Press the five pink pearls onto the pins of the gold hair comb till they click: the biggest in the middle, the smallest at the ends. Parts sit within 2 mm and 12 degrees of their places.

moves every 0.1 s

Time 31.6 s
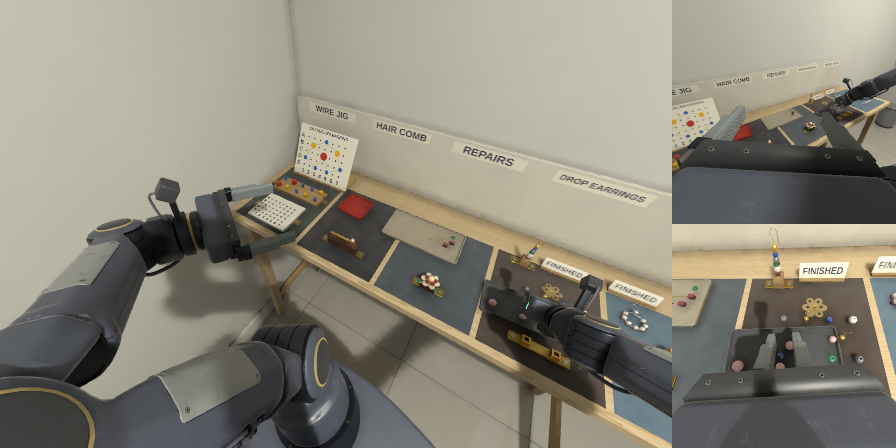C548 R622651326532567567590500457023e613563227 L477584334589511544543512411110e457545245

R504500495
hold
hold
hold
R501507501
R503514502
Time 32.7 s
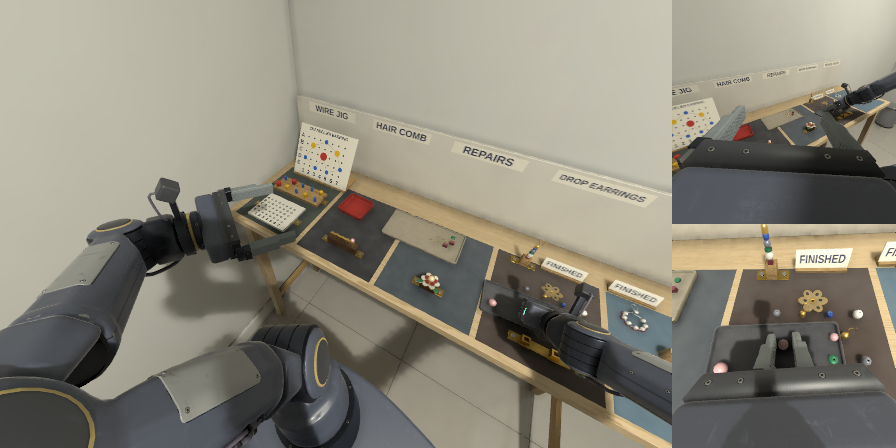C548 R625659326532567567590500457023e618569228 L477584334589511544543512411110e457545245

hold
R499500499
R499500499500500500477
hold
hold
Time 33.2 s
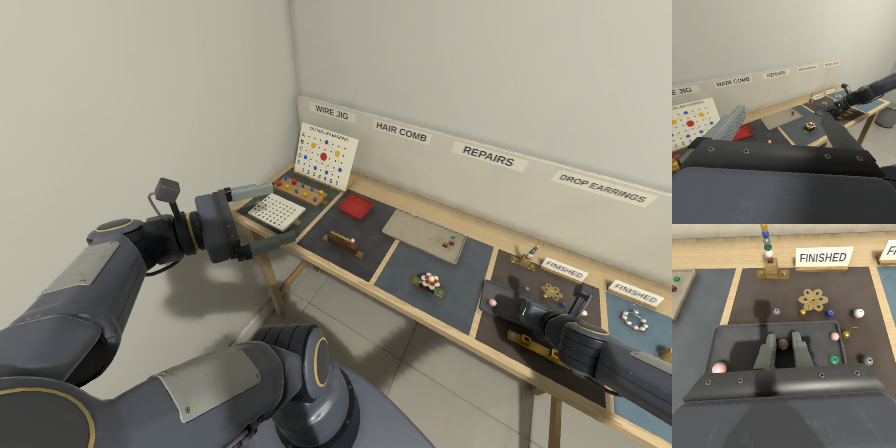C548 R625660326532567567590500457022e618570228 L477584334589511544543512411110e457545245

hold
hold
hold
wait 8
R499491500
R497482501500499500500
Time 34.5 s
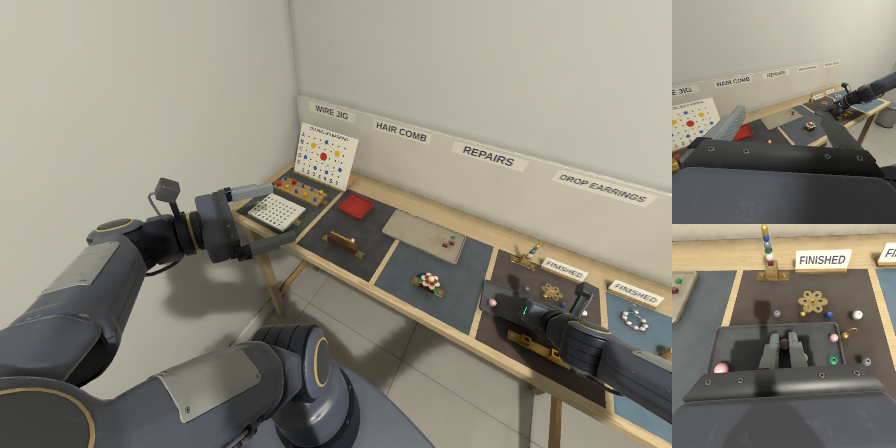C548 R625658326532567567590500457013e617569228 L477584334589511544543512411110e457545245

R488475505500495500500
R477472509500489500500
R464472515500485500500
R454475520500482500500
R448480523500481500500
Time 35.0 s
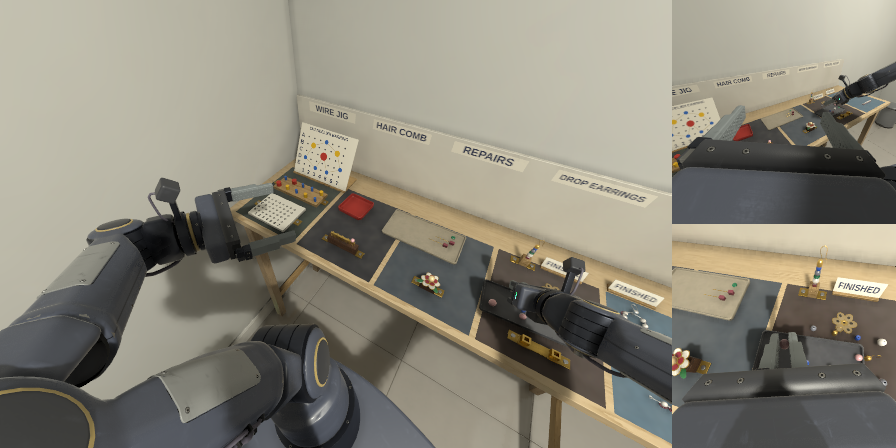C548 R609645334515568572598500479013e607557230 L477584334589511544543512411110e458545245

R445484523500481500500
R450489521500483500500e477489519
R453491520501484500500e497503513
R454493519500484500500e518517509
R449494520500482500500
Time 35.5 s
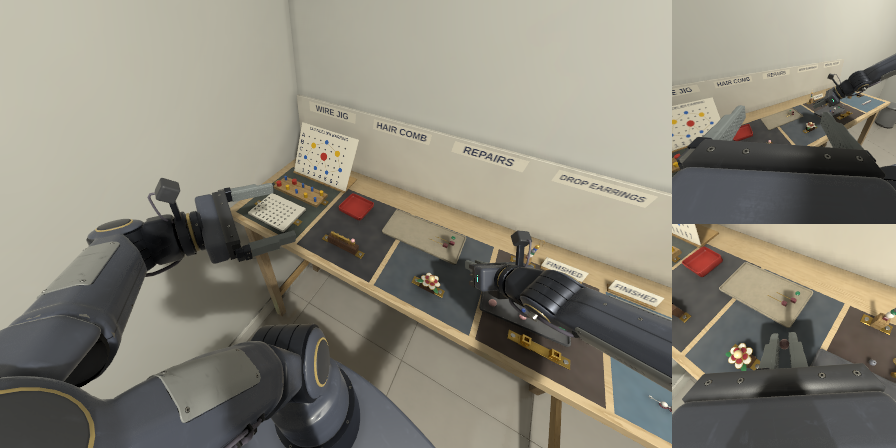C548 R583640345493568573600500510013e601556238 L477584334589511544543512411110e458545245

R445494521500481500500
R444495522500481500500
R444496522500480500500
R445497521501480500500
R444498521501480501500
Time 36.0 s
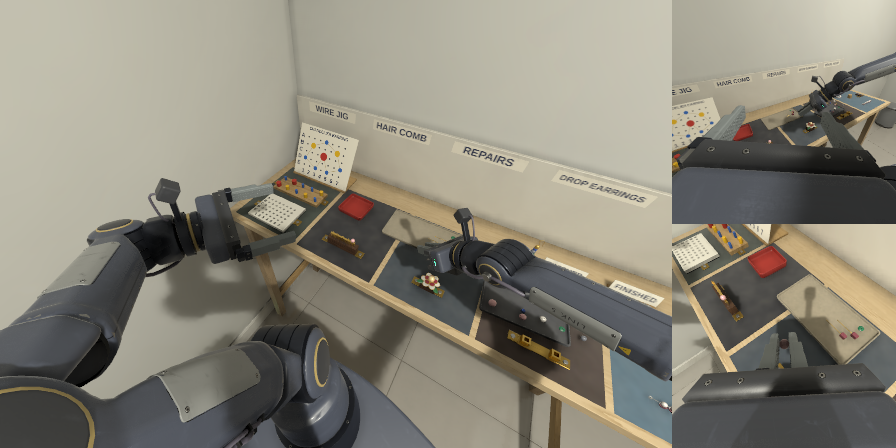C548 R554638357468568566590500544013e609572251 L477584334589511544543512411110e457545245

R443499521500481500500
R446501521500482500500
R446502520501481500500
R446503520501481500500
R446505520500482500500
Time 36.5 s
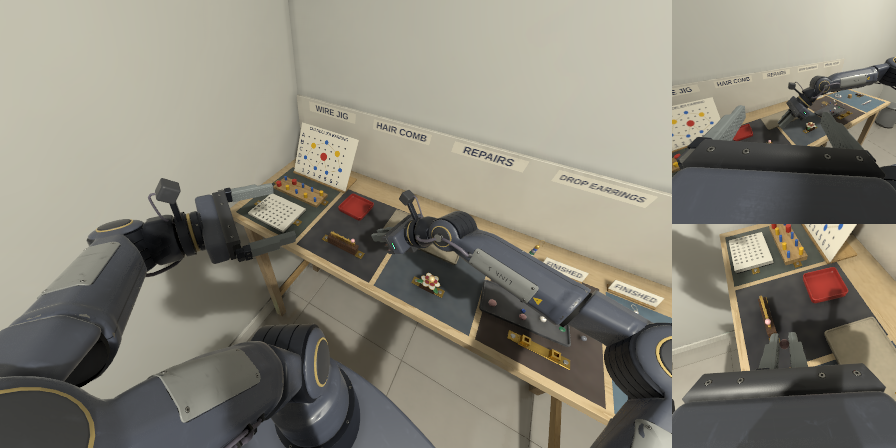C548 R525639368447568551570500571013e602591272 L477584334589511544543512411110e458545245

R450507518500483500500
R457509515501485500500
R468510511501489500500
R481512506501494500500
R491510502
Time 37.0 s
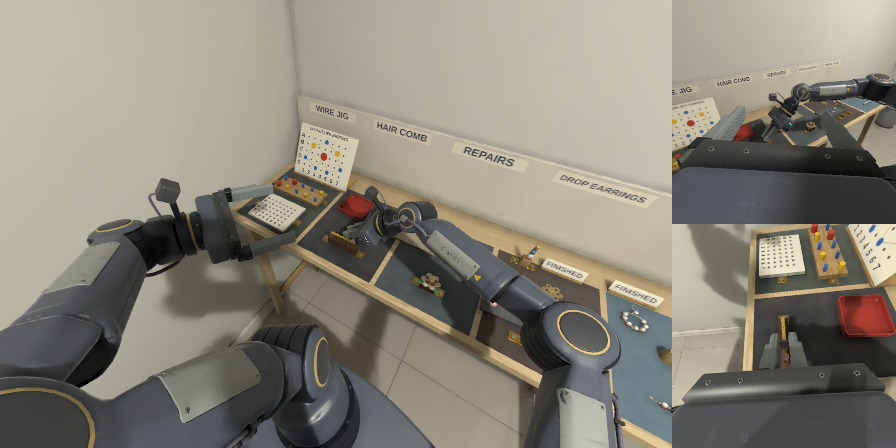C548 R508645375438568540554500584013e587604285 L477584334589511544543512411110e458545245

R497507500500499500500
hold
R500501499
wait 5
R501498498
hold
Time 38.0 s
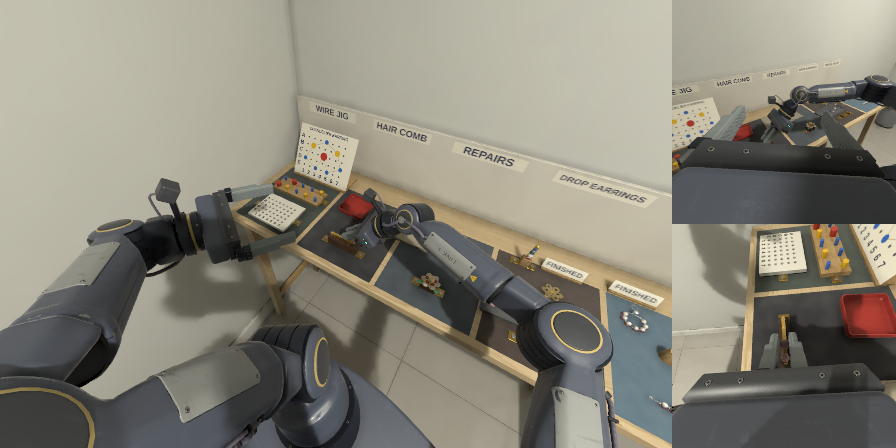C548 R508647375438568539554500584013e586606286 L477584334589511544543512411110e458545245

R501499498
hold
hold
R500502499
R500504499
R500504499
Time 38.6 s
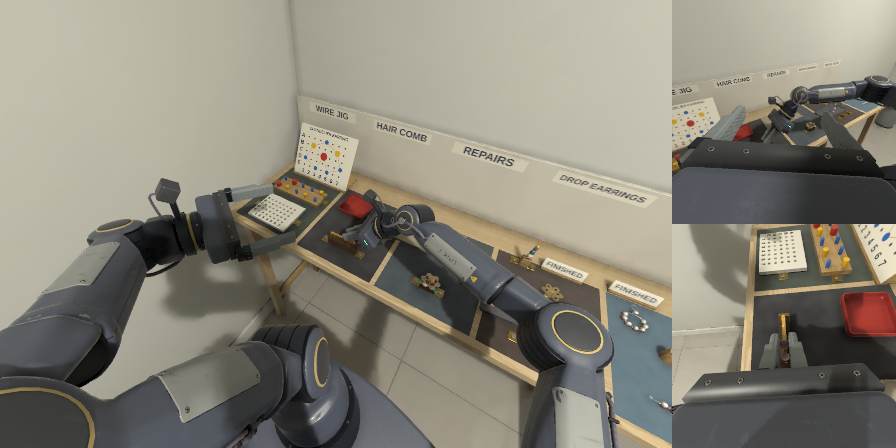C548 R508648375438568539554500584013e586607286 L477584334589511544543512411110e458545245

R500503499
hold
hold
R500499499
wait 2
R500501499
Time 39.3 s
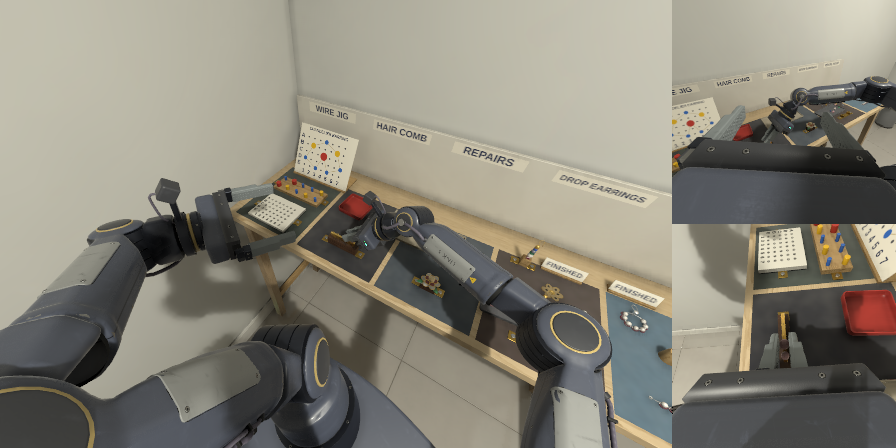C548 R508649375438568539554500584013e586607286 L477584334589511544543512411110e458545245

R500503499
hold
hold
R500503499
R500506499
R500507499500500500500
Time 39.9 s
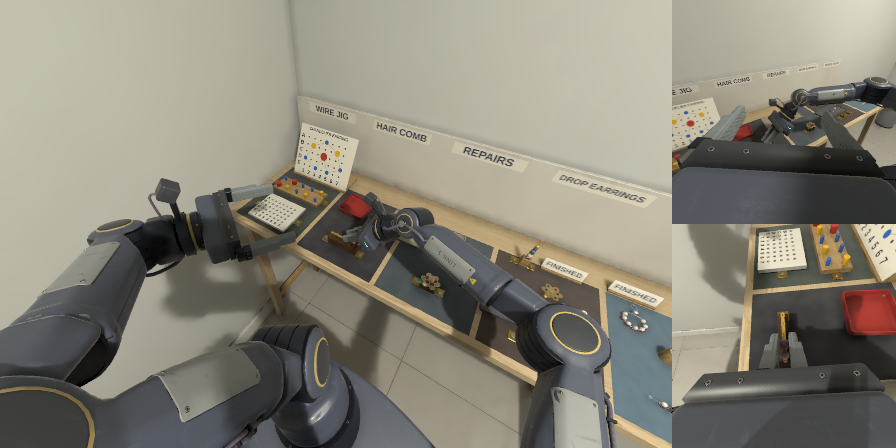C548 R508650375437567540554500584013e587608286 L477584334589511544543512411110e458545245

R500508499
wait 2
R500504499
R500500499500500499510
R499499499500500499509
hold
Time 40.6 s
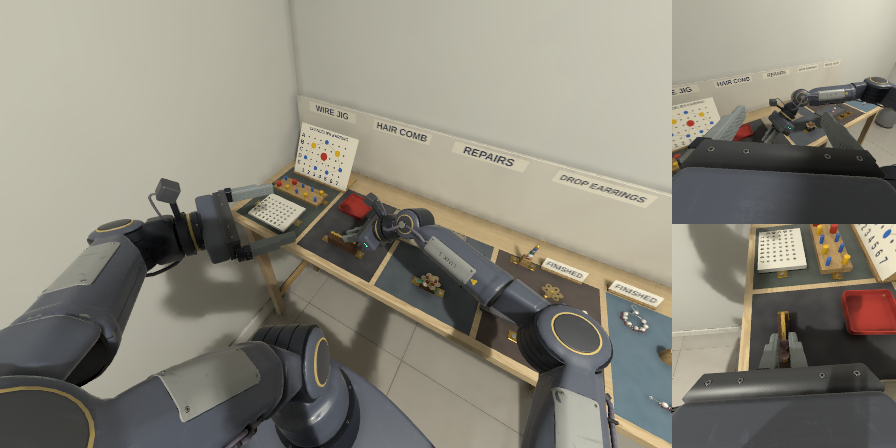C548 R508650375438567540554500584013e587608286 L477584334589511544543512411110e458545245

hold
hold
hold
hold
hold
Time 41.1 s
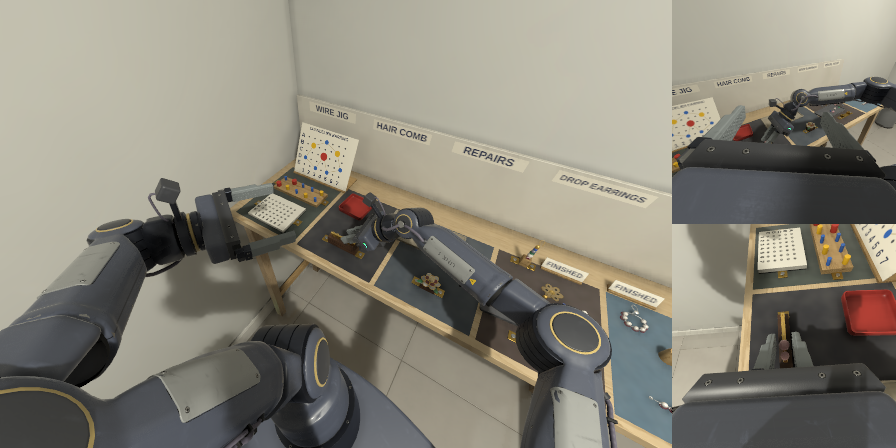C548 R508650375438567540554500584022e587608286 L477584334589511544543512411110e458545245

hold
R502492498500500500497
R505484497
R516481492
R528482487500499500500
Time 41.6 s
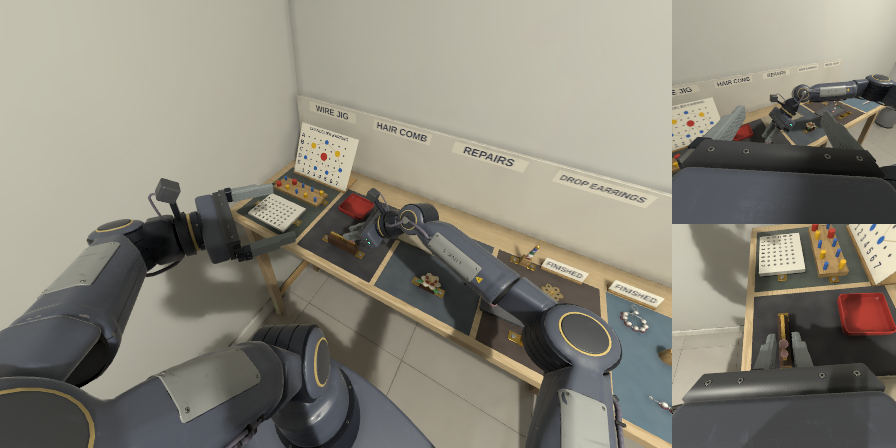C548 R509646374438567540554500584022e589605284 L477584334589511544543512411110e458545245

R541485482
R546489479499498500500e534492476
R550491477e535495474
R550493477500498499500
R552494477
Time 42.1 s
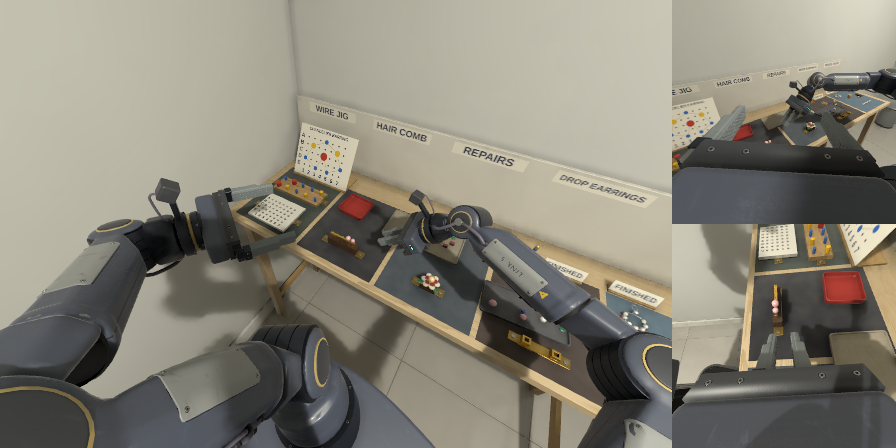C548 R532640364437568538552500585019e607602271 L477584334589511544543512411110e458545245

R551496478
R551496478499499500500
R550497477499498499500
R551498477
R551499477500498500500
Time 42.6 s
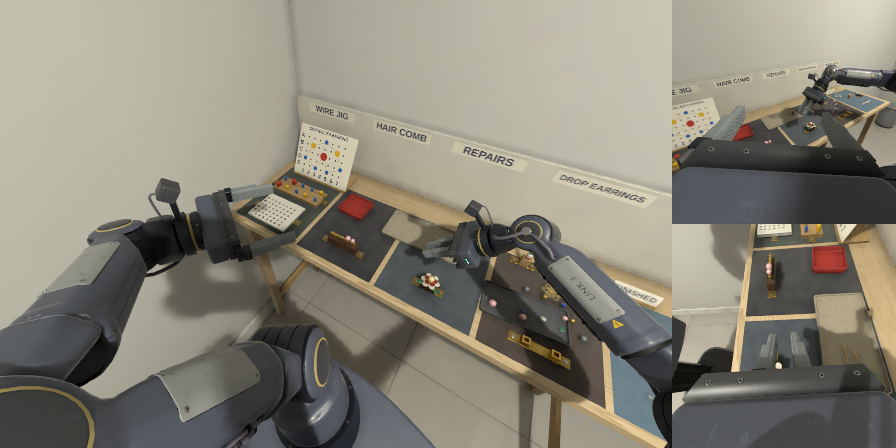C548 R561638352437569537550500587019e620604256 L477584334589511544543512411110e457545245

R552499477500498500500
R552499477
R550500478499499499500
R551501478499498499500
R550502478
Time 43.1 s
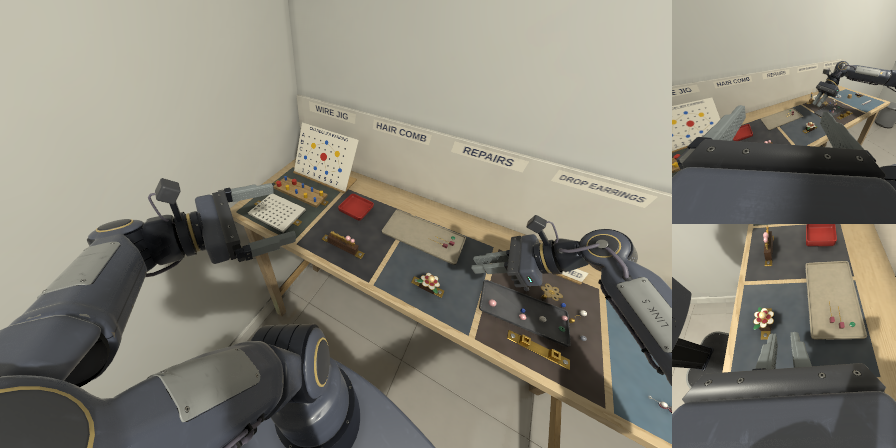C548 R588638341437569534548500588019e628607243 L477584334589511544543512411110e457545245

R552502477
R551503477500499500500
R551504477499498499500
R551505478
R550506478500499499500
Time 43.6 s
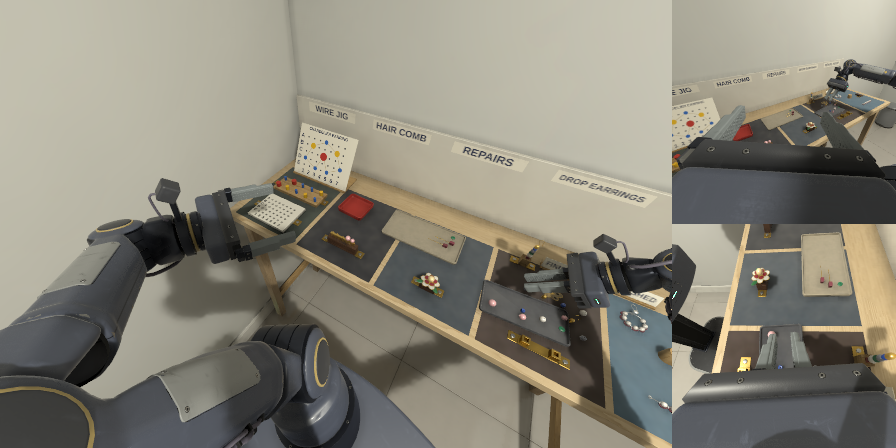C548 R615640329436570533545500589019e631610236 L477584334589511544543512411110e457545245

R550508478500499499500
R548509479499498499500
R542511481
R534513485
R524514489500499499500
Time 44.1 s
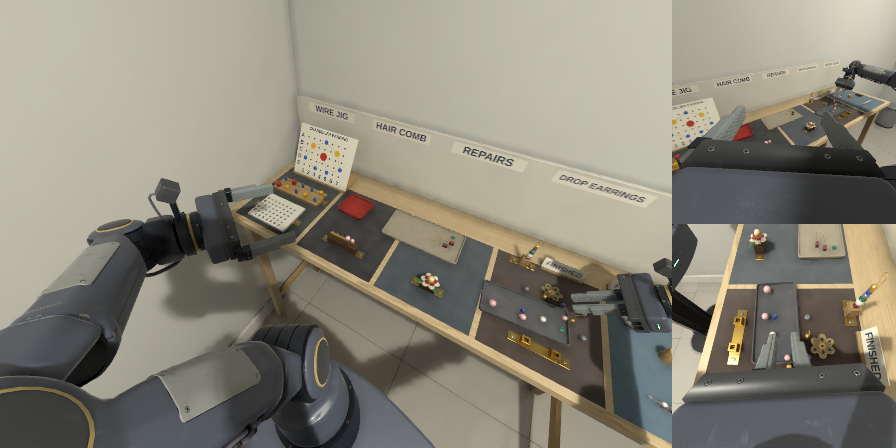C548 R639646319436570531544500590019e630612238 L477584334589511544543512411110e457545245

R514512494
R505509498
R501506499
hold
hold
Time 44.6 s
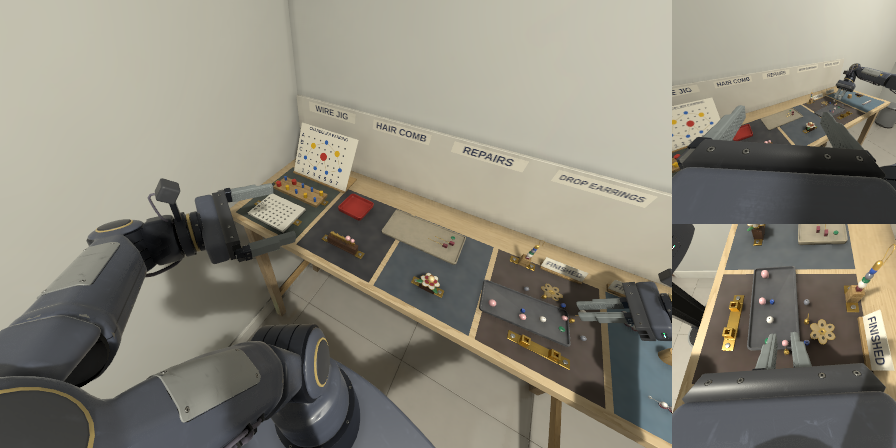C548 R643650317436571531543500590019e630614240 L477584334589511544543512411110e457545245

hold
hold
hold
R499499500
R498499501
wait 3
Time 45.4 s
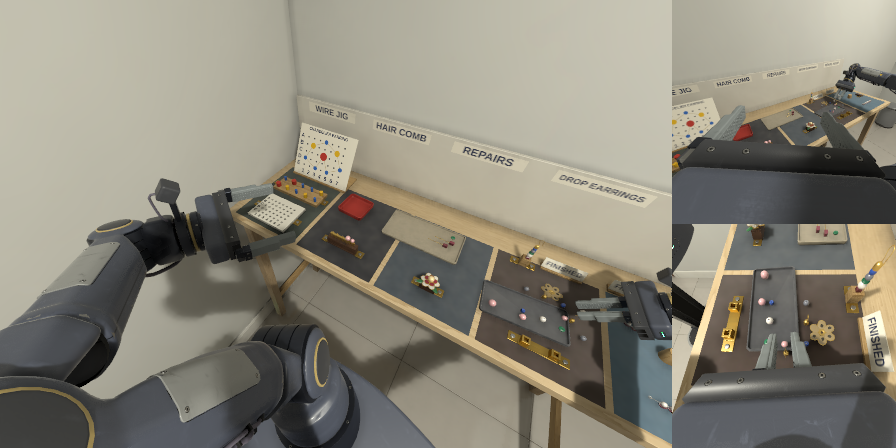C548 R642650318436571530543500590019e630614240 L477584334589511544543512411110e457545245

R496508500
R493517502
R493521502
R495519502
R496514500
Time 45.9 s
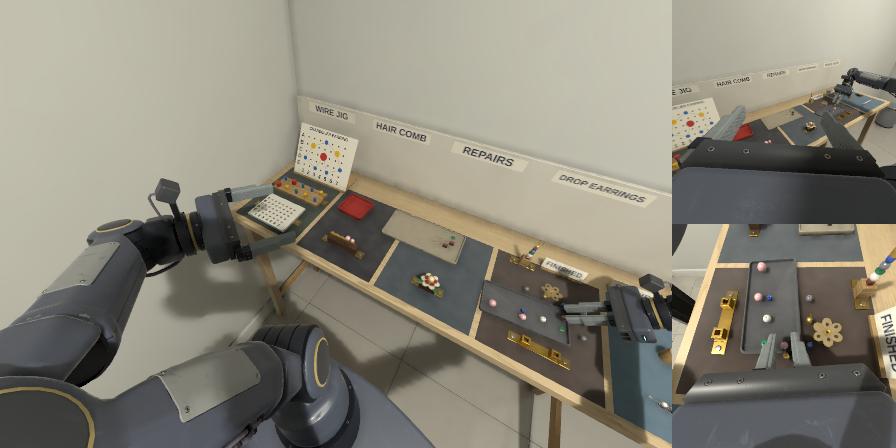C548 R640658319436571530543500590019e630618238 L477584334589511544543512411110e457545245

R497508500
R499503499
hold
hold
R499499500500500500488
hold
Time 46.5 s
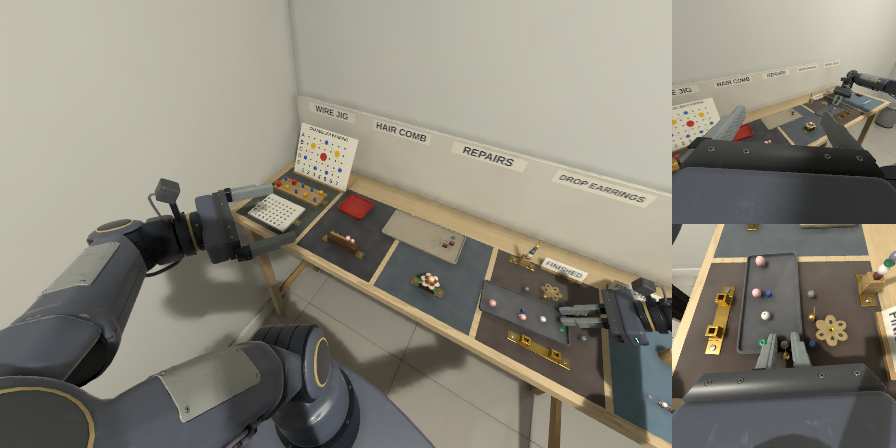C548 R640660319436571530543500590019e630619238 L477584334589511544543512411110e457545245

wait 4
R499499499500500500496
hold
hold
hold
R500491500 L507501497500502500500
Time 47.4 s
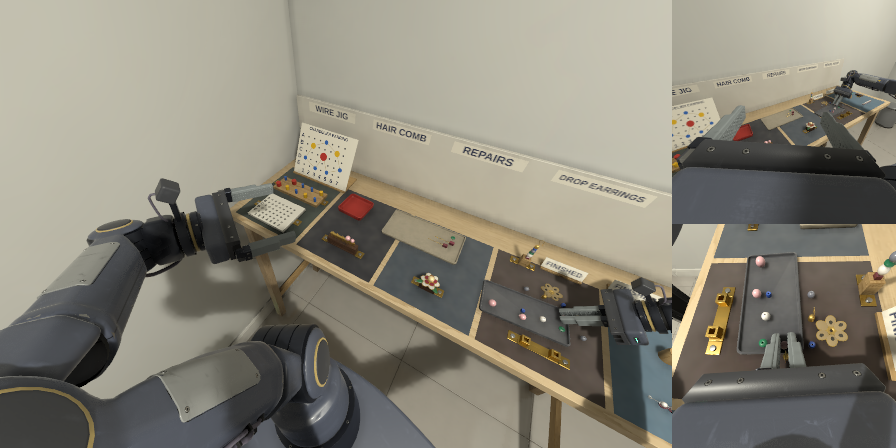C548 R640660319436571530543500590010e630619238 L477584334589511544543512411110e457545245

R500481500 L516503495499505499500
R499470499 L527505493499508498500
R497463498501501501500 L535507491499511498500
R492457495504503504500 L546509488498514498500
R487455493508505508500 L551510487498515498500
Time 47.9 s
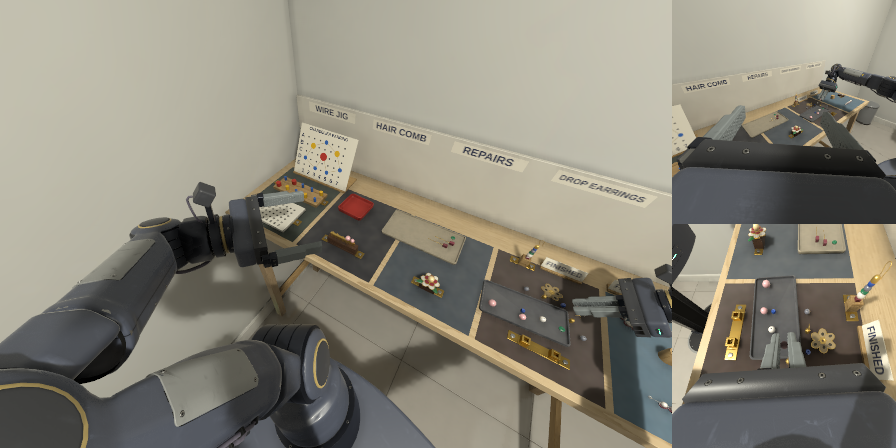C548 R639647319436570532544499590010e631613235 L490586331594509532531510406110e455545247

R484455491511507511500 L555510485498516497500
R483456491513508513500e509499459 L554510486498516497500
R482458490513509513500e507507457 L554510486498516497500
R481458490513509513500e505518461 L554510486498516497500
R480460489513508513500 L553510486498516497500
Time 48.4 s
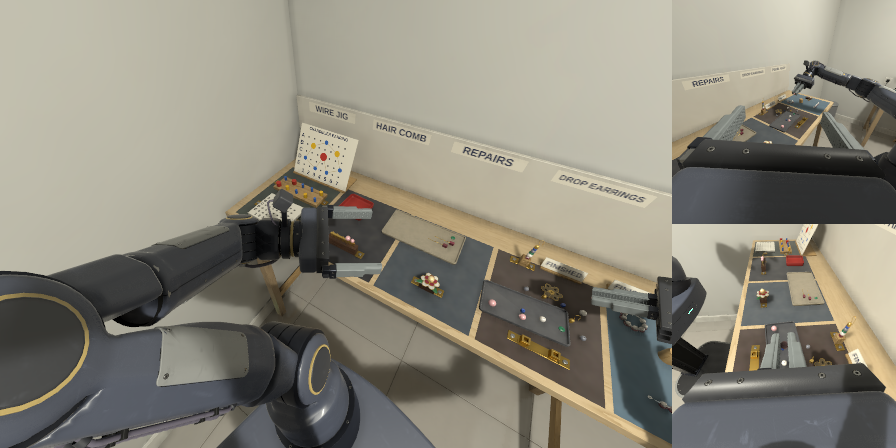C548 R630623314430546555558491581010e635615214 L521592324600505501501505400110e448542262

R478460488513508513500e500531470 L553511486498516497500
R477461488513509513500e498538475 L552511486498516497500
R477461487513509513500e496536477 L553510487498516497500
R476461486513508513500 L553510487498516497500
R475463487513508513500e493528480 L552510487498516497500
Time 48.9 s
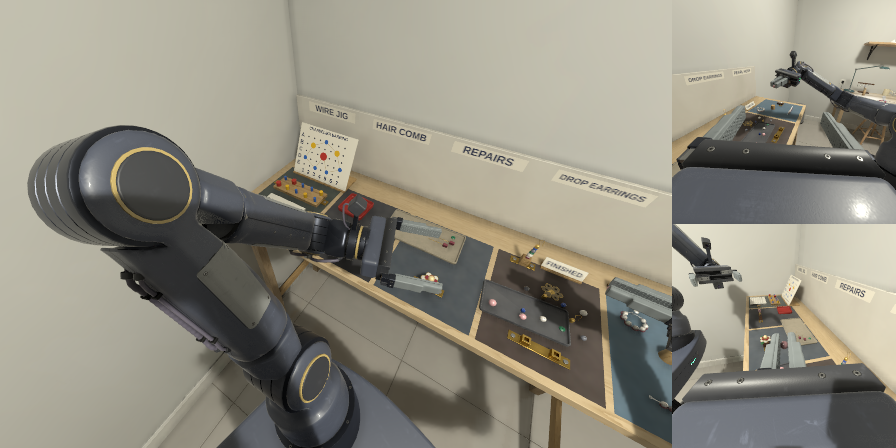C548 R618602307433515573572489568010e634630200 L549598316596500472472502404110e456538297

R474465488513508513500e491533485 L552510487498515497500
R473465488513509513500e491530488 L552510487498516497500
R472466489513508512500e492522488 L552510487498516497500
R470467490513508512500 L552510487498516497500
R468469494513508512500 L552509488498515497500
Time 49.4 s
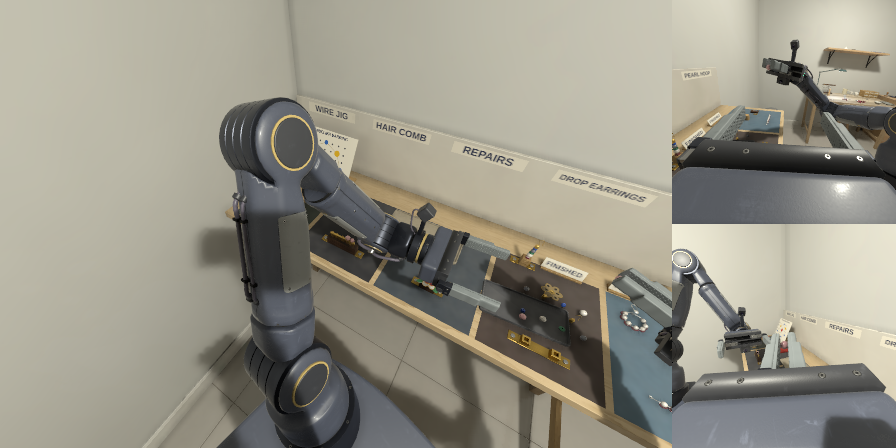C548 R606586302444486582583492555010e629642192 L573603310585494448448500415110e483545324

R468474498513508512500 L549509489498515497500
R469481504512508511500 L545509490498514498500
R474489508510507510500 L538508491498512498500
R480496511507504507500 L528505493499509498500
R487500511504502504500 L520503496499506498500
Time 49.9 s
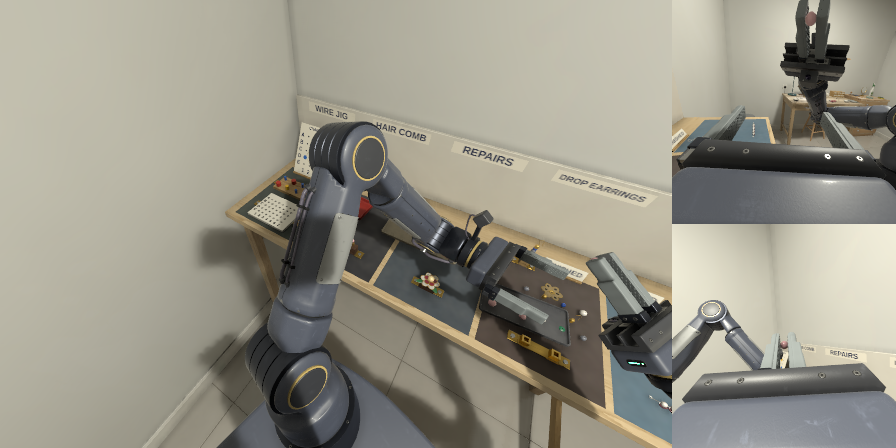C548 R590577304461460583591500542010e629644193 L597607304568489428427500431110e505557334

R493501509 L512502498
R496502505500501500500 L505501499500501500500
L501499499
hold
R499499500
